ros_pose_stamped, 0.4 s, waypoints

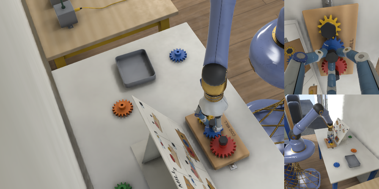R 431 245 74, 1 0 -100, -91 41 -1, 23, tips 0 -19 146, 17 10 146, -17 10 146. Base. Camera 671 1060 1300, -2 -63 -78, -98 17 -11
pose: {position: {x: 0.4305, y: 0.2447, z: 0.0737}, orientation: {x: -0.542, y: 0.840, z: -0.002, w: 0.003}}
gripper: {position: 0.0229}
thumb: {thumb_x: 0.0000, thumb_y: -0.0190, thumb_z: 0.1459}
index: {index_x: 0.0170, index_y: 0.0102, index_z: 0.1459}
middle: {middle_x: -0.0169, middle_y: 0.0098, middle_z: 0.1460}
base: {forward: 0.0000, left: 0.0000, turn_left: 0.000}

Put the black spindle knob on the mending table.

pose: {position: {x: 0.4303, y: 0.2447, z: 0.0754}, orientation: {x: -0.844, y: 0.537, z: -0.003, w: 0.006}}
gripper: {position: 0.0080}
thumb: {thumb_x: 0.0000, thumb_y: -0.0046, thumb_z: 0.1391}
index: {index_x: -0.0006, index_y: -0.0010, index_z: 0.1356}
middle: {middle_x: 0.0031, middle_y: -0.0009, middle_z: 0.1344}
base: {forward: 0.0003, left: -0.0004, turn_left: 0.000}
